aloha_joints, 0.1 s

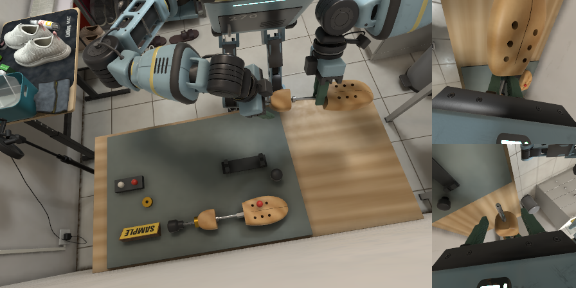R joints 129 31 -82 103 -63 74 -14, 455 -11 185, -17 50 -85, -98 1 20, 70. L joints 145 37 -94 128 -94 87 2, 455 120 181, 43 0 -90, 90 0 43, 15. Torso joints 333. Base. Camera 793 -101 787, -35 -8 -93, 4 99 -10
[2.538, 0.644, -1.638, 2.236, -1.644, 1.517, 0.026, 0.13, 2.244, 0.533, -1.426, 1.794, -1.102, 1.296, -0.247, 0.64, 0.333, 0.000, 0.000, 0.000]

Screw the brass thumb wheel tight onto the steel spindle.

[2.536, 0.643, -1.639, 2.237, -1.647, 1.517, 0.028, 0.00, 2.233, 0.653, -1.415, 1.833, -1.076, 1.343, -0.339, 0.42, 0.336, 0.000, 0.000, 0.000]
